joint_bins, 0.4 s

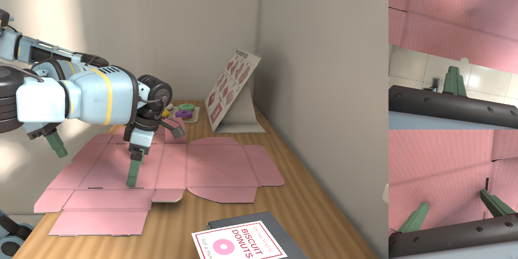R joints 104 7 -85 50 88 -96 43, 578 -78 17, -25 0 -97, 0 -100 0, 109. L joints 97 15 -95 127 50 -101 110, 353 11 24, 35 0 -94, 0 -100 0, 0. Torso joints 409. Base. Camera 714 -726 368, 2 94 -35, 100 -2 0

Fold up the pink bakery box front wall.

128 128 128 128 128 128 128 255 120 132 120 113 116 144 115 0 128 128 128 128
